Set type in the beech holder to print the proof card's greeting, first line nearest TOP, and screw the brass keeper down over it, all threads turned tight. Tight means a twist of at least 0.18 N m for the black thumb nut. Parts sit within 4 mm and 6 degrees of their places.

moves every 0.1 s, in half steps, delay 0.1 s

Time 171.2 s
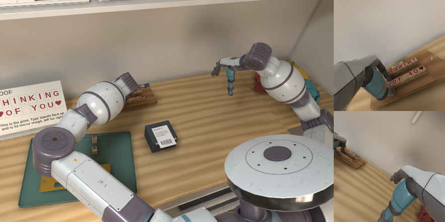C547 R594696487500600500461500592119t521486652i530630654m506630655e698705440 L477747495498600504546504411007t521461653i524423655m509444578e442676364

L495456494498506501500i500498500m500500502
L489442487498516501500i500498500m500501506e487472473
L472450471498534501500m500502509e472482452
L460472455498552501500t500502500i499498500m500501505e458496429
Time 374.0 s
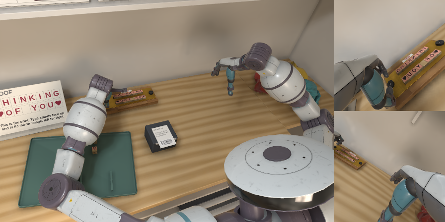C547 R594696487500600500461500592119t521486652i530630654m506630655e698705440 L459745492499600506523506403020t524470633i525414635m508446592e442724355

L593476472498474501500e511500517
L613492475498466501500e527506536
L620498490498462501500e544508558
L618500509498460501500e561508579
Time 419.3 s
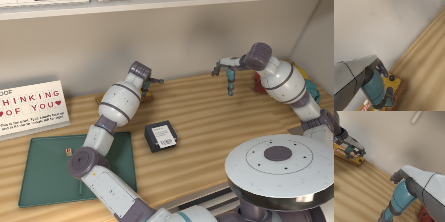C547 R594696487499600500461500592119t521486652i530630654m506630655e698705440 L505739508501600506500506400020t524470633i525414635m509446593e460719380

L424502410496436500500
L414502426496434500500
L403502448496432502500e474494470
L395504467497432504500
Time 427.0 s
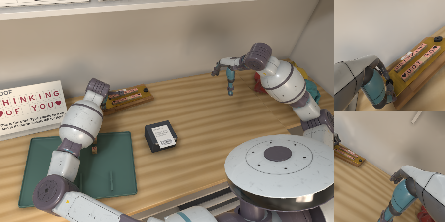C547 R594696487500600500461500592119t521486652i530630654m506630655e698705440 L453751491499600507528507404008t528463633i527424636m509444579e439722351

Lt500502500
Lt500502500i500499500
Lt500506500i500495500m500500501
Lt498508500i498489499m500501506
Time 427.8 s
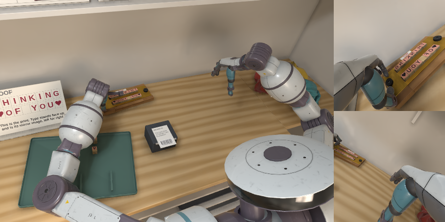C547 R594696487500600500461500592119t521486652i530630654m506630655e698705440 L453752491499600506528506404021t525471633i526412635m509447588e439722351

L500492500t498501500
L502488499t499500500m500500502
L504472498t500498500
L504446496t501498500e493472504
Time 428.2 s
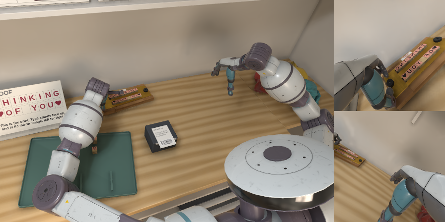C547 R594696487500600500461500592119t521486652i530630654m506630655e698705440 L453750491499600506528506404021t523471633i525413635m509446592e439721351

L513422485e489462501
L526406467497502499500e487460495
L540400446495502498500t501504500i500496500e484460490
L552400430492500497500t500508502i499493502e481458485
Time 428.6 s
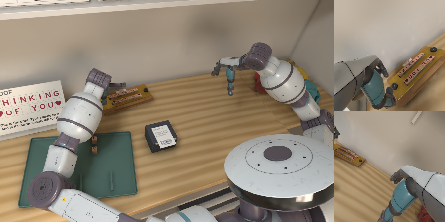C547 R594696487500600500461500592119t521486652i530630654m506630655e698705440 L457733486499600506527506404020t524470633i525413635m509446593e437715351

L554414424492500497500t497510507i498491507
L549432431492500497500t496508509i497492509
L535458449493500499500t498505507
L520480472
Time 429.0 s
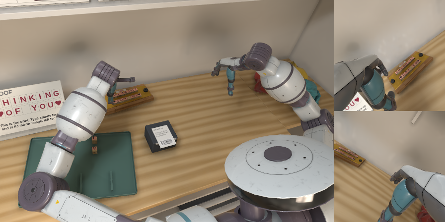C547 R594696487500600500461500592119t521486652i530630654m506630655e698705440 L467717472500600502528502404036t521481641i523403643m509446593e433708347

L510496488
hold
Lt501501500
hold
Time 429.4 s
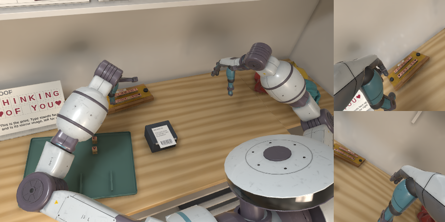C547 R594696487500600500461500592119t521486652i530630654m506630655e698705440 L469715469500600501528501404037t522482643i522402645m509446593e433707346

hold
hold
hold
hold
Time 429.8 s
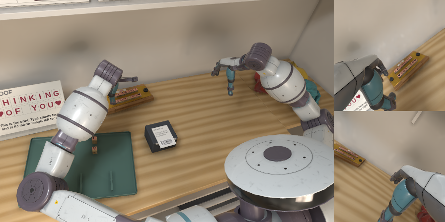C547 R594696487500600500461500592119t521486652i530630654m506630655e698705440 L469715469500600501527501404038t523483643i522402645m509446593e433707347

hold
hold
hold
hold
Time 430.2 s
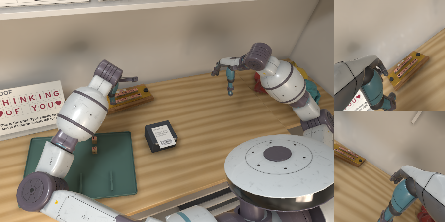C547 R594696487500600500461500592119t521486652i530630654m506630655e698705440 L469715469500600501527501404038t523483643i522402645m509446593e433707347

done
